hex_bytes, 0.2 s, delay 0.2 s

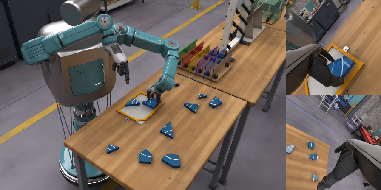R -77 656 984, 0 100 0, 54 0 -84, 72, tips 15 -12 123, 15 106 124, 6 44 75. L 84 990 1222, 0 100 0, 64 0 -77, 35, tips 15 -12 125, 15 -81 125, 6 -44 63. Base. Camera 1028, 2 61 79, 100 -3 0

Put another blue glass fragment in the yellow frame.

80080080080080080040980080080080080080080080080080E808821800800800C9D800800800800800800800800800800800800
